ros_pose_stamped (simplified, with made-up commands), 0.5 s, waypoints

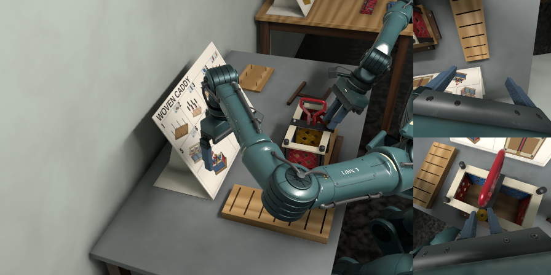R 343 39 128, 30 43 -85, 83 -55 1, 24. L 417 398 214, 0 0 -100, 0 100 0, 110. Base. Camera -171 993 954, 57 -52 -63, -72 -69 -8
right_pose: {position: {x: 0.3432, y: 0.0395, z: 0.1277}, orientation: {x: -0.848, y: -0.456, z: -0.241, w: 0.121}}
right_gripper: {position: 0.0238}
left_pose: {position: {x: 0.4171, y: 0.3984, z: 0.2144}, orientation: {x: 0.000, y: -1.000, z: 0.000, w: 0.000}}
left_gripper: {position: 0.1100}
base: {forward: 0.0000, left: 0.0000, turn_left: 0.000}

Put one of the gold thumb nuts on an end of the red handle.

right_pose: {position: {x: 0.3433, y: 0.0402, z: 0.1265}, orientation: {x: -0.958, y: -0.099, z: -0.269, w: 0.023}}
right_gripper: {position: 0.0223}
left_pose: {position: {x: 0.4175, y: 0.3985, z: 0.2143}, orientation: {x: 0.000, y: -1.000, z: 0.000, w: 0.000}}
